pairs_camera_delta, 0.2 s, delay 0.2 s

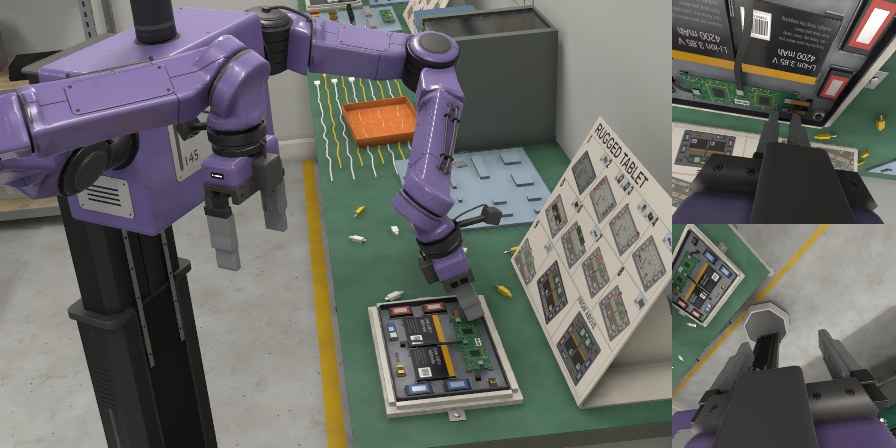R -102 19 1166, 8 88 46, -49 44 -75, 94. L 217 132 1519, 42 79 44, -7 -46 88, 17. Base. Camera 882, -8 -88 -46

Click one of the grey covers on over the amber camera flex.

R: position x=+0 y=+0 z=+0 | L: position x=+2 y=+4 z=+1 grip=-2 | base forward=+0 left=+0 turn_left=+0.0
